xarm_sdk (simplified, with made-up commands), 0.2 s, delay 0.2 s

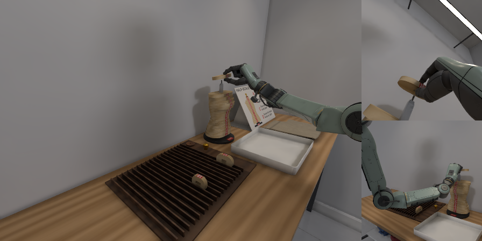R 621 -308 357, 97 -17 -14, 14 -2 99, 1, tips 20 42 149, 23 71 150, 8 54 76, -13 52 67. Camera 285 552 416, 57 -76 -31, -81 -59 -2
arm.set_servo_cartesian([620.6, -308.4, 356.7, 98.0, 0.1, 79.9])
arm.set_gripper_position(10)
arm.move_thumb(19.9, 42.3, 148.6)
arm.move_index(22.8, 71.1, 150.3)
arm.move_middle(8.4, 54.3, 75.5)
arm.move_ring(-13.4, 52.0, 67.1)

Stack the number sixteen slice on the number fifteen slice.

arm.set_servo_cartesian([621.4, -308.1, 352.9, 95.2, -1.5, 79.4])
arm.set_gripper_position(0)
arm.move_thumb(23.7, 62.2, 141.7)
arm.move_index(25.2, 51.1, 142.3)
arm.move_middle(8.4, 54.3, 75.4)
arm.move_ring(-13.4, 52.0, 67.0)
